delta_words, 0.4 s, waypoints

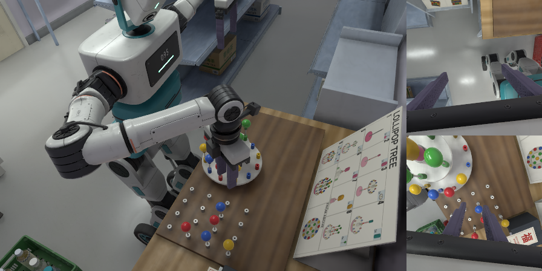R 25 642 448, 1 100 1, 49 0 -87, 39. L 60 565 1052, 0 100 0, -40 0 -92, 128. Base. Camera 823, -4 73 68, 100 6 0

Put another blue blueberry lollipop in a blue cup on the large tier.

R left 18 down 48 near 35 cw 3 L right 0 B500500500
